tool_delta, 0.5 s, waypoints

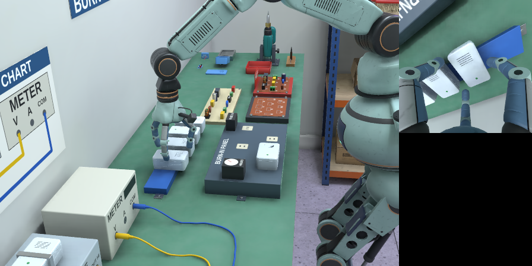R -111 632 1265, -1 100 0, -95 -1 -31, 90, tips 0 -53 146, 46 27 147, -46 27 146. Base. Camera 706, -2 42 91, 100 5 0

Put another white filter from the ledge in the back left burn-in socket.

R499502524500500500472t500510500i493496500m509495500 B500500500
